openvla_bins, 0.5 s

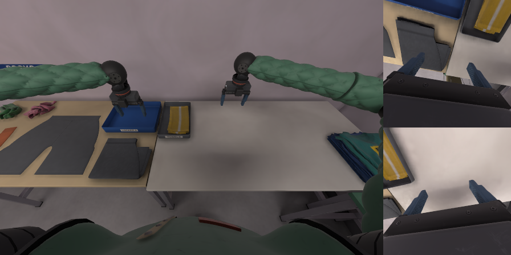R 221 -133 694, 0 63 77, 100 0 0, 102. L -293 -69 640, 0 65 76, 100 0 0, 104. Base. Head 0 49. Camera 727, 0 -65 -76

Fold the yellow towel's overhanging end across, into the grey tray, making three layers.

189 149 89 124 128 128 255 117 129 107 129 128 128 254 128 128 128 128 128
